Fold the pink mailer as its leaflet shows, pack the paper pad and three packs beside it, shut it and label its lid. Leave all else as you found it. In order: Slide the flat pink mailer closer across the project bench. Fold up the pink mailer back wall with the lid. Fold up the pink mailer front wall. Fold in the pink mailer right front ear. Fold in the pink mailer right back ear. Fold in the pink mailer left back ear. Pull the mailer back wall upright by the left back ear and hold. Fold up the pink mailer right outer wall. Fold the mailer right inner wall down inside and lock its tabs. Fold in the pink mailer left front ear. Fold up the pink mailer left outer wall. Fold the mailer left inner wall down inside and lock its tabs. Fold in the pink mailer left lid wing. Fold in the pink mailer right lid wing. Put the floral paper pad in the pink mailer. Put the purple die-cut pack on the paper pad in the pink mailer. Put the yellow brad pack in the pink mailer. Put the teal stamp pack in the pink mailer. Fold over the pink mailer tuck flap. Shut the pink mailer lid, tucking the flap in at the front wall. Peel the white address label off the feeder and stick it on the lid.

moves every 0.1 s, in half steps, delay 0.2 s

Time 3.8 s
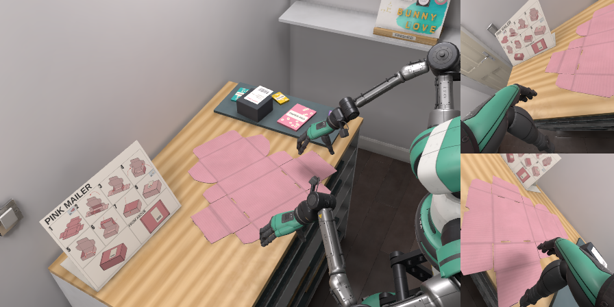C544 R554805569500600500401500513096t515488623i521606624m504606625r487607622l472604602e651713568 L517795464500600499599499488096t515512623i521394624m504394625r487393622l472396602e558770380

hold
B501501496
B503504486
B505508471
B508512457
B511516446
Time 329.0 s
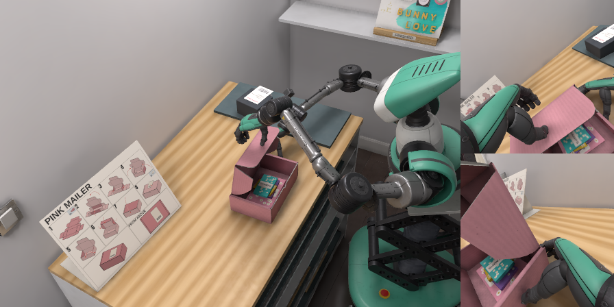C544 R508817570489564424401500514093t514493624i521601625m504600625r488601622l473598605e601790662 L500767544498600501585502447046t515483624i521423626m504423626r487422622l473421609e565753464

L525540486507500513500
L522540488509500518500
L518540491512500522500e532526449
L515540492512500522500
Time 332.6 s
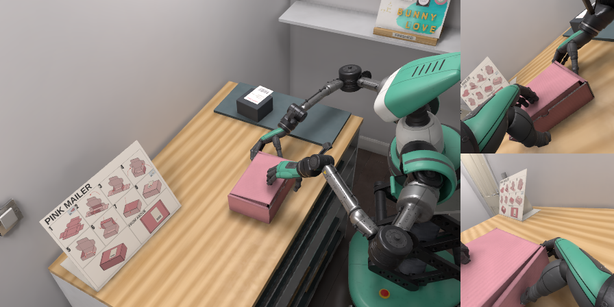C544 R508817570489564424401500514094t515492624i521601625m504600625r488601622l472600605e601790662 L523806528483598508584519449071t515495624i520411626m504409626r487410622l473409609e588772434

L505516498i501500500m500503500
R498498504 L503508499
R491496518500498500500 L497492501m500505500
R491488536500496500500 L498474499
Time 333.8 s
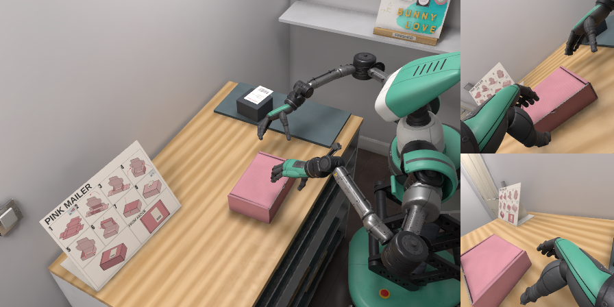C544 R517803591490564424401500512094t515492624i521601625m504600625r488601622l472600605e617783672 L526795523478597511583524450070t515495624i521411626m504411625r487410622l473409609e595772431

R474488529500508513500t500502500i500497500m500497500r500498500l500497501
R447476561498516526500t500508500i500491500m500491500r500492500l500492503
R441472578498520530500t500511500i500489500m500487500r500488500l500489504 L500500500
R444472579500520531500t500511500i500489500m500488501r500488500l500488502
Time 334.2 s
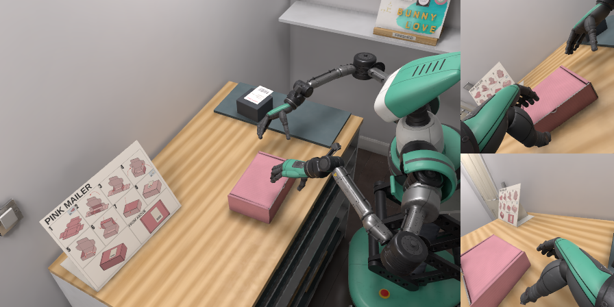C544 R512802595483564425402493516090t515494625i521598626m504599625r488600622l473596607e618783672 L525795523478597511583524450070t515495624i521411626m504411625r487410622l473409609e595771431

R450468580503518533500t499511500i500489500m500488500r500488500l499490500
R455468580503516533500t499511500i500489500m500488500r500488500
R463466582503516533500t500510500i500489500m500488500r500488500l499493499e511496505
R468466585505516534500t500510500i500488500m500489500r500488500l500497500
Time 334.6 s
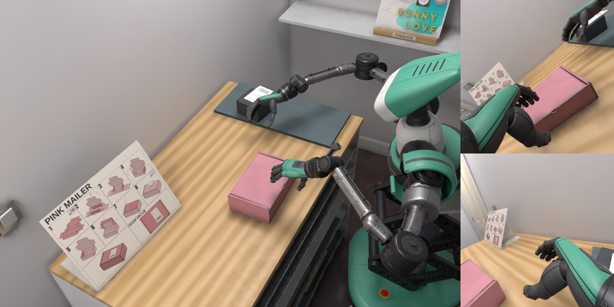C544 R500795612459557429409471529059t515509625i521583626m504582625r488584622l473579610e620785673 L525795523478597511583524450070t515495624i521411626m504411625r487410622l473409609e595772431

R475464584510512534500t500509500i500494500m500495500r500495500l500495500
R484468581511510532500t500501500i500499500m500499500r500496500
R492472574510508530500t501509498i500493499m500496499e510470507
R496476565509506527500t500502500i500497500m500499500
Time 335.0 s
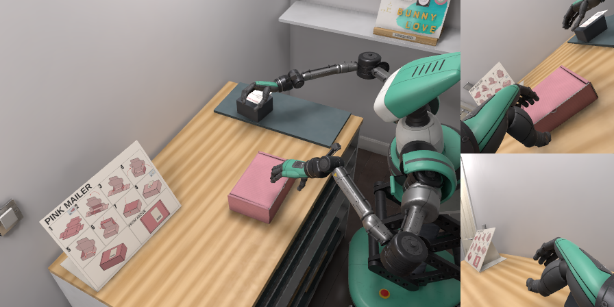C544 R493788630439548437422447534036t515520625i521572626m504571625r488572622l472573609e623783675 L525795523478597511583524450070t515495624i521411626m504411625r487410622l473409609e595772431

R501476565512504526500t500506499i500496499m500498499
R507480566514504525500t500500501i500502500m500501500
R515478573517502529500
R522480572521500529500t500499500
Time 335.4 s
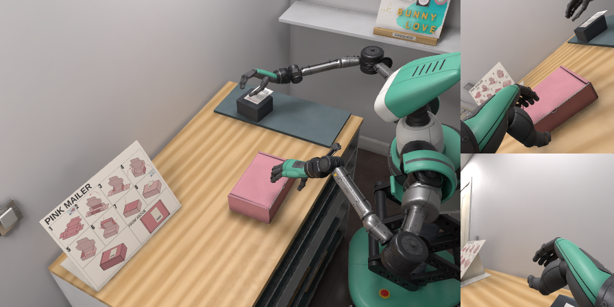C544 R492782645428540443436430531028t515525624i521567625m504569625r488570622l472572609e626777676 L525795522478597511583524450070t515495624i521411626m504411625r487410622l473409609e595772431

R529484566524496528500
R536492563526494524500
R542498559528492521500
R548506556529490519500
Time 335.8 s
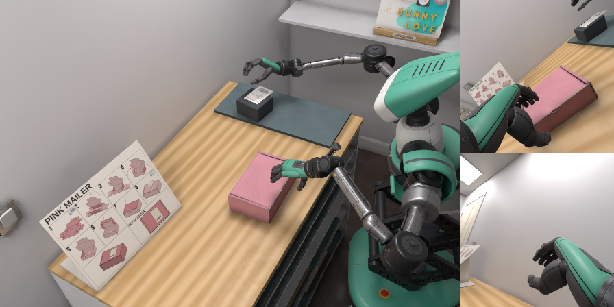C544 R497778660421533448452414517030t515524624i521569625m504569625r488570622l472572609e629777677 L525795523478597511583524450070t515495624i521411626m504411625r487410622l473409609e595772431

R554514552530486515500
R561526549531484509500
R566532547530482506500
R571538545530482502500
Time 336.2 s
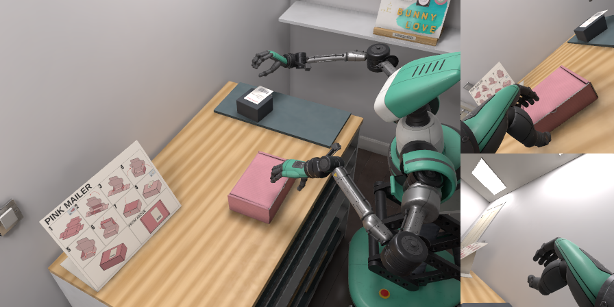C544 R508781672421535449463407493030t515524624i521569625m504569625r488570622l472572609e633777677 L525795523478597511583524450070t515495624i521411626m504411625r487410622l473409609e595772431

R571542541529482497500
R557544529522484496500e506492501
R532546512516486495500e492496498
R496544491
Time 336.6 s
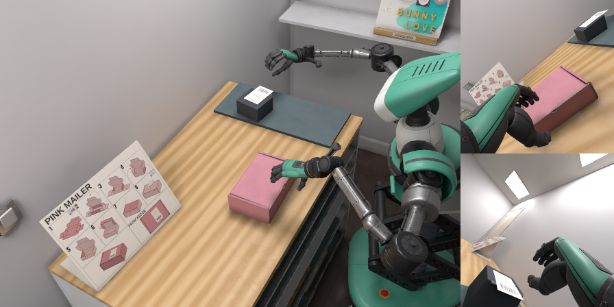C544 R525791682429547448466412467030t515524624i521569625m504569625r488570622l472572609e637777678 L525795523478597511583524450070t515495624i521411626m504411625r487410622l473409609e595772431

R470548476
R461546471
R466540474
R480522486
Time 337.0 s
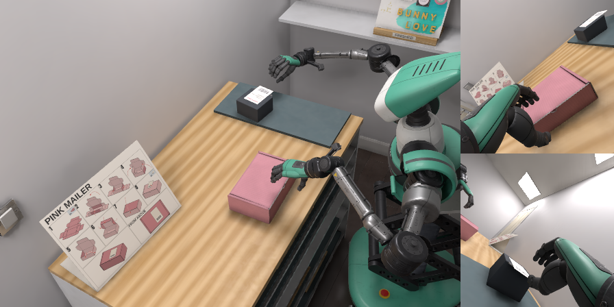C544 R522800679432550447466414463030t515524624i521569625m504569625r488570622l472572609e631779677 L525796523478597511583524450070t515495624i521411626m504411625r487410622l473409609e595772431

hold
hold
hold
R489500490
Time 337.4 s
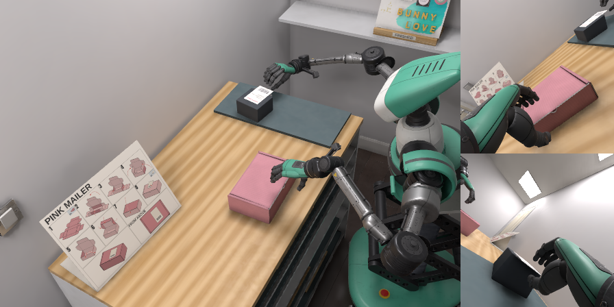C544 R518804677432550447466414463030t515524624i521569625m504569625r488570622l472572609e628780676 L525795523478597511583524450070t515495624i521411626m504411625r487410622l473409609e595772431

R476502481t500502500i500498500m500498500r500497500l500497500
R473502478t500504500i500496500m500496500r500495500l500495500
R476500481t500504500i500496500m500496500
R480500483t500502500i500499500m501500500
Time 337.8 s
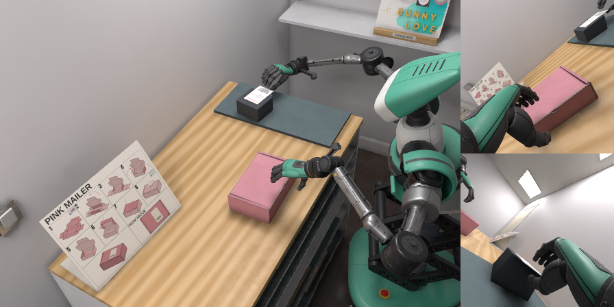C544 R514805673432550447466414463025t515527624i521567625m504567625r488566622l472568609e626780676 L525796523478597511583524450070t515495624i521411626m504411625r487410622l473409609e595772431

R481500484t500506499i500497500m500499500
Rt499500500i500499500m500500501
R496500498t500504499i500497499m500498500
Rt500499501i500500501
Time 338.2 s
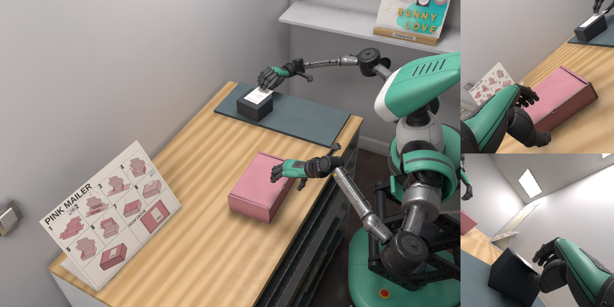C544 R511805670432550447466414463020t515531624i521564625m504566625r488565622l472567609e623780675 L525796523478597511583524450070t515495624i521411626m504411625r487410622l473409609e595772431

Rt500502500i500499500r500495500l500494500
Rt500499501m500498500r500498500l500497500
Rt500504500i500494500m500495500r500495500l500494500
Ri500496500r500495500l500494500
Rt500505500i500495500m500495500r500495500l500494500
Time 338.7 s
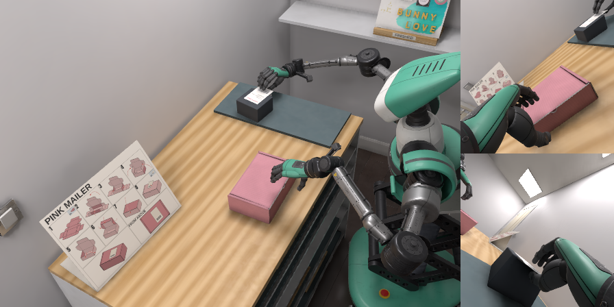C544 R511805670431550447466414463017t515531624i521563625m504563625r488562622l472563609e623781675 L525795523478597511583524450070t515495624i521411626m504411625r487410622l473409609e595772431

Rt500504500i500494500m500495500r500494500l500494500
Rt500504500m500495500r500495500l500495500
Rt500504500i500494500m500495500r500495500
Rt500504500i500497500m500495500
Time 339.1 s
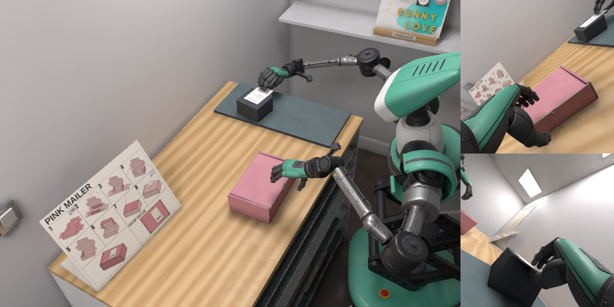C544 R511805671431550447466414463005t515537624i521556626m504557625r488555622l472556610e623781675 L525795523478597511583524450070t515495624i521411626m504411625r487410622l473409609e595772431

Rt500501500i500497499m500500499r500496500l500498500
Rt501506498i499495498m500500499l500497500
Rt501510496i499493497m500498499
Rt501513495i499491496m500497499r500497499
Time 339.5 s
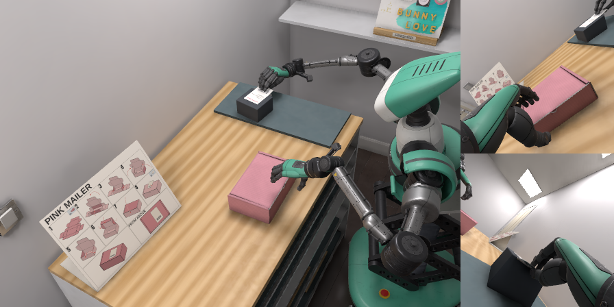C544 R511805671431550447466414463001t515538625i521554626m504554625r488550622l472552610e623780675 L525795523478597511583524450070t515495624i521411626m504411625r487410622l473409609e595772431

Rm500498499
Ri500491497m500497499r500497498l500499500
Rr501496498
hold
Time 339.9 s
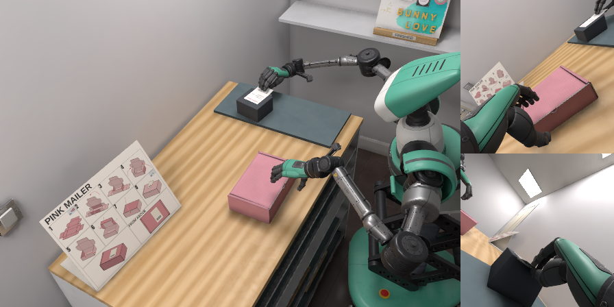C544 R511805670431550447466414463000t515540624i521553626m504553625r487550622l472550610e623781675 L525795522478597511583524450070t515495624i521411626m504411625r487410622l473409609e595772431

Rr501497499
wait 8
R507496508
R513490513
R519484521
R521480524
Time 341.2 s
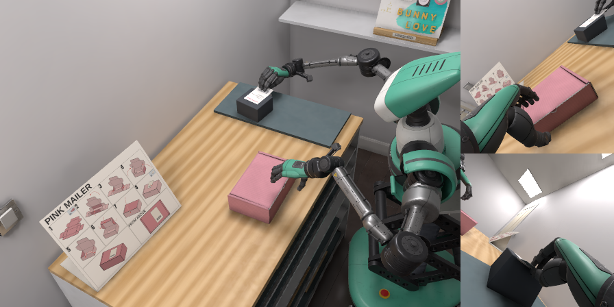C544 R511804671432550447466414463000t515540624i522553626m504552625r488550622l472550610e623780675 L525796522478597511583524450070t515495624i521411626m504411625r487410622l473409609e595772431

R520472522
R519464521
R520458522t502509497m501496498
R520456523
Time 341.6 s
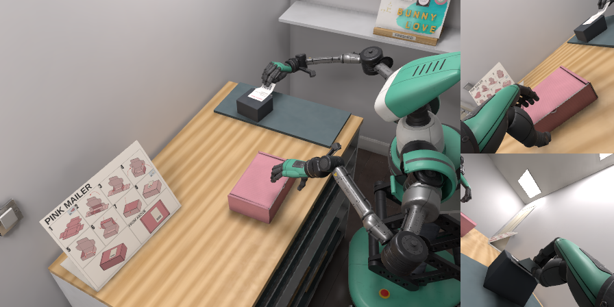C544 R515799676431550447466414463000t515542623i522552626m504553625r488547621l472550610e627779676 L525795523478597511583524449070t515495624i521411626m504411625r487410622l473409609e595772431

R521454524
R520448523 L496498500t500496500i500501500m500503500r500502500l500503501
R515434519 L474494498497508496500t500494500i500503500m500505500r500505500l500505501
R505428512501502498500e506472501 L451490495496516496500t500494500m500505500
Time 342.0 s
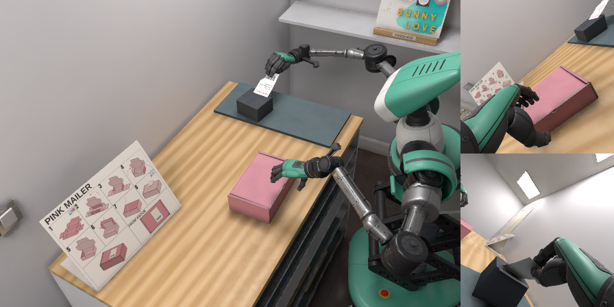C544 R520790681431550447466414463000t515541623i522552626m505553625r488547621l472550610e630776677 L525795523478597511583524450070t515495624i521411626m504411625r487411622l473409609e595772431

R470450489503506495500e491474495 L438488493496518494500t500495500i500503500m500505500r500505500l500503500
R436474463505510494500 L437488493495518493500t500495500i500503500m500505500r500505500l500503499
R416494449505512494500 L435490492494518495500t500496500i500504500m500505500r500505500l500503500
R412496444505514494500 L437488493494516495500t500496500i500504500m500505500r500505500l500504500e461486528
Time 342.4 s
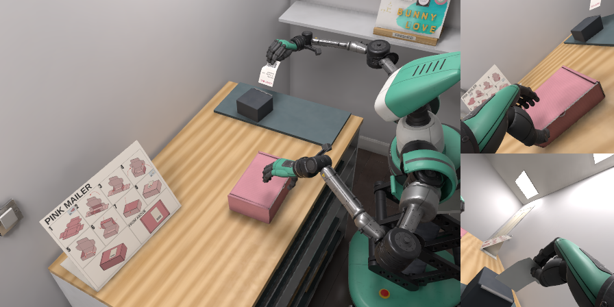C544 R514777680431553451461416462000t515541623i522552626m505553625r488547621l472550610e628771676 L513793521485598509577518438056t515488624i521415626m504419625r487418622l473416609e588770435

R413500438506514492500 L438488493494516495500t499496500i500504500m500505500r500505500l500505500e462484530
R417500433507516495500 L438486493496518496500i500504500m500505500r500505500
R421500431509516496500 L437488495496518496500t500496500i500505500m500505500r500505500l500504500
R423502427509516496500m500495497 L438490493494518495500i500505500m500505500r500505500l500504500
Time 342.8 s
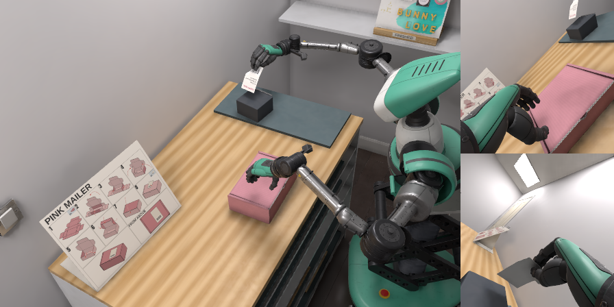C544 R497777669430558459454419463000t515541623i522552626m505553625r488547621l472550610e619769673 L501791520490599507570512429047t515483624i521419626m504424625r487423622l473421609e579767442

R425502422506516496500 L438488493494518495500t500496500i500506500m500505500r500506500l500504500
R430504417508518497500 L436488494494518495500t500497500i500506500m500505500r500506500l500504500
R435504416508518497500 L436488494494518495500t500496500i500506500m500505500r500506500l500504500
R440502411507518499500 L442490495494516495500t500496500i500507500m500505500r500506500l500505500
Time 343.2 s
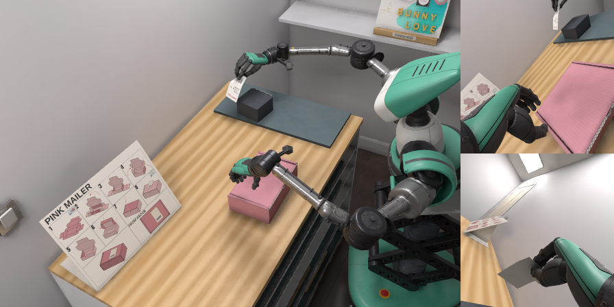C544 R479778651427563473447423464000t515541624i522552626m505552625r488547621l472550610e609766668 L486789519496600504558505419035t515479624i521427626m504431626r487431622l473426609e568766454

R446502408509518500500 L464492495t500496500i500507500m500505500r500506500l500505500
R450502403509518500500 L488496496500502500500t500496500i500507500m500506500r500506500l500505500
R459500399508518502500 Lt500496500i500507500m500506500r500506500l500505500
R467502396507518504500 Lt500496500i500507499m500506499l500505500
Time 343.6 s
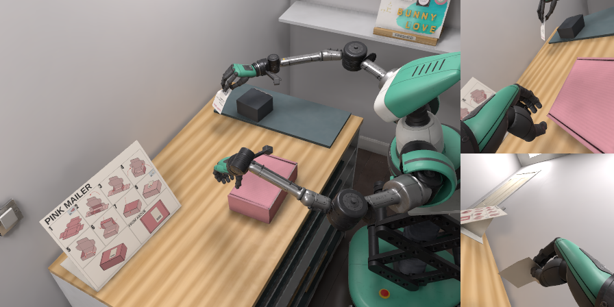C544 R468778635425564485443425467000t515541624i522552626m505552625r488547621l472550610e600763660 L478787518500600501552501414024t515475624i521435626m504437626r487438622l473432609e562764465

R477506394506518505500 Lt500496500i500506499l500505500
R483504395506518505500 Lt500495500m500502500l500505500
R492504395504520506500 Lt500495500
R500502393503520508500 Lt500495500
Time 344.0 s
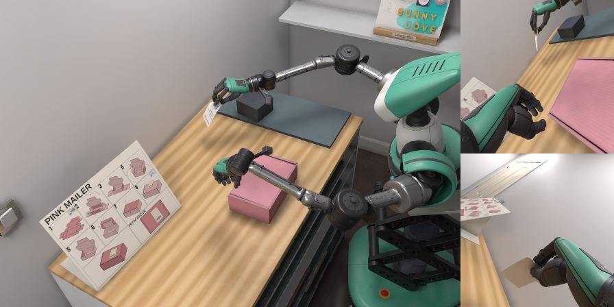C544 R461779612422562498441425471000t516541624i522552626m505552624r488547621l472550610e591763651 L478787518499600502552502414012t515470624i521443625m504444625r487443622l473438609e562764464

R509502393503520508500 Li500499500
R517502395501520507500e467504445 L500498500t500494498i500503499m500501499
R529504398500520509500e470502444 Lt500498500i500500501m500499500
R541504402497520510500e473504444 Lt500496499i500501500m500501500
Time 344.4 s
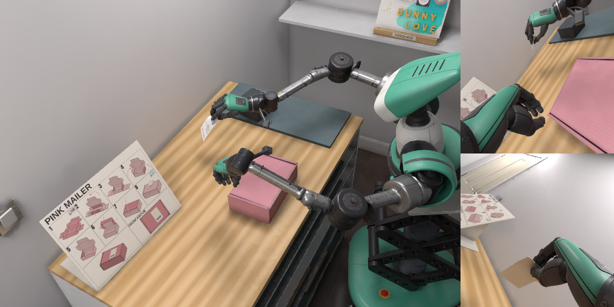C544 R462779590419558511441422478000t516541624i522552626m505552624r488547621l472550610e583765640 L478787518499600502552502414006t515464624i521444625m504444625r487443622l473441609e562764465

R549504408495520509500e476508445 Lt501492497i499503498m500502499
R558502413495520509500e478506442 Lt500501501i500499500m500499500
R564504418494520508500e481506444
R568502422491520509500e483506440 Lt499504502m500498501
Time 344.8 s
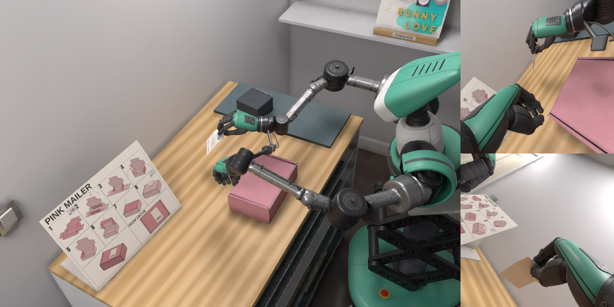C544 R473780567418552522445417490000t516541624i522552626m505552624r488547621l472550610e577766628 L478787518499600502552502414000t516459623i521446624m504445624r487443622l473441609e562764465

R575502428492520507500e484510438
R575500437490518506500e488508440
R548502464494512504500e494504463
R517500488
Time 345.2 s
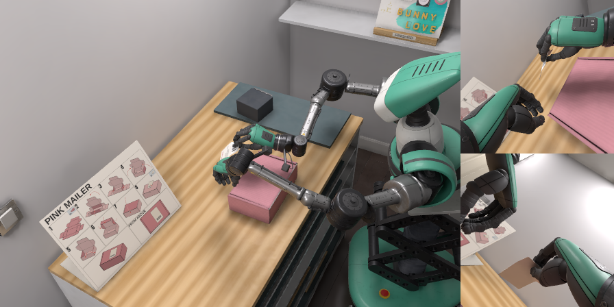C544 R486780552418549529449414502000t516541624i522552626m505552624r488547621l472550610e574768616 L478787518499600502552502414005t515463625i521444625m504443625r487443622l473441609e562764465

R499500502
hold
hold
B498504497
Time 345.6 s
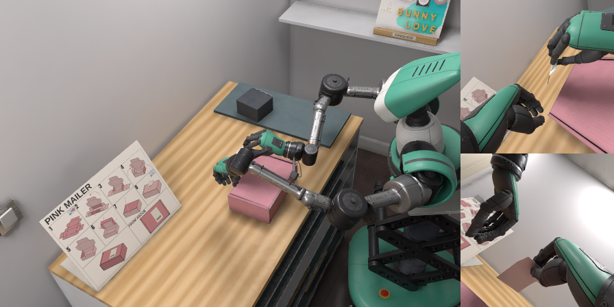C544 R490780549419549531450414506000t516541624i522552626m505552624r488547621l472550610e574768614 L478787518499600502552502414005t515463625i521444625m504443625r487443622l473441609e562764465

B495511491
B491518484
R503498495 L503500495500500500500 B488525479
B486532474
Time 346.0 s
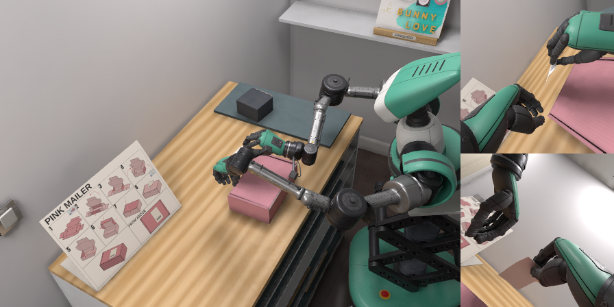C544 R491780550419549532450414507000t516541624i522552626m505552624r488547621l472550610e577768611 L478787519499600501550501413005t515463625i521444625m504443625r487443622l473441609e561764463

B484538469
L499500497 B481542465
B480544463
B480546461
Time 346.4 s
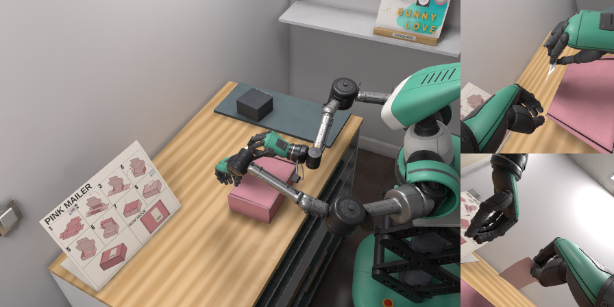C544 R496780548422549539451414511000t516541624i522552626m505552624r488547621l472550610e587768601 L480787518500600501543501410005t515463625i521444625m504443625r487443622l473441609e558764455

B480547461
B480546462
B480544464
B482540466
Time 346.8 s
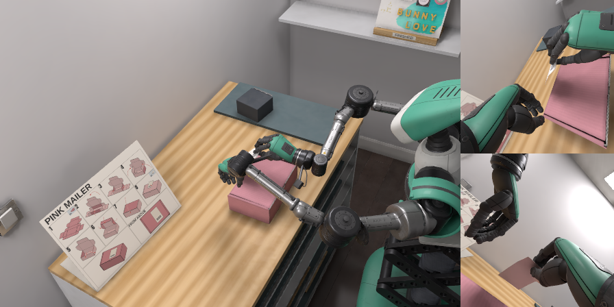C544 R502780545427549548453414516000t516541624i522552626m505552624r488547621l472550610e598768588 L483787517500600501532501405005t515463625i521444625m504443625r487443622l473441609e552764445

B484535470
B487530475
B489524480
B492516486
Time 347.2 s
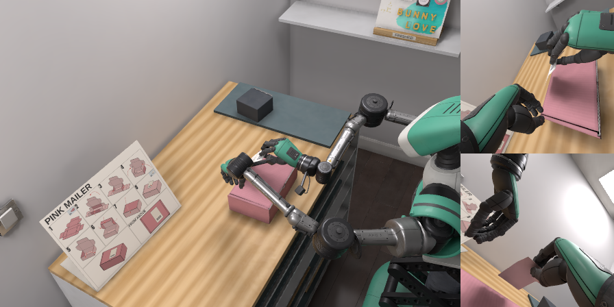C544 R506780542432549555454414521000t516541624i522552626m505552624r488547621l472550610e606768576 L485787516500600502522502403005t515463625i521444625m504443625r487443622l473441609e547764438

B496508493
hold
hold
hold
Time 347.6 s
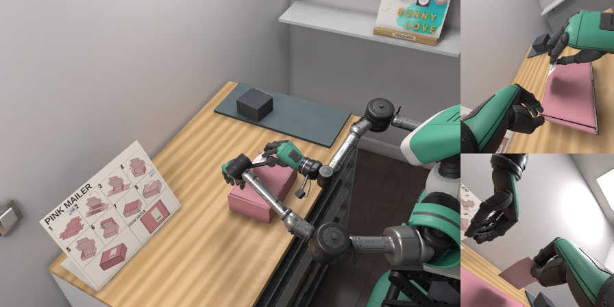C544 R508780540434549557455413522000t516541624i522552626m505552624r488547621l472550610e608768572 L486787515500600502519502402005t515463625i521444625m504443625r487443622l473441609e546764437

hold
hold
hold
hold
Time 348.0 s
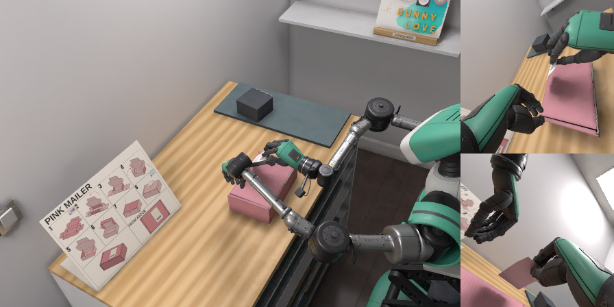C544 R508780541434549557455414523000t516541624i522552626m505552624r488547621l472550610e608768572 L485787516500600501519501402005t515463625i521444625m504443625r487443622l473441609e546764437

hold
R500516504500498500500
R501532507500494500500
R501538507499494502500
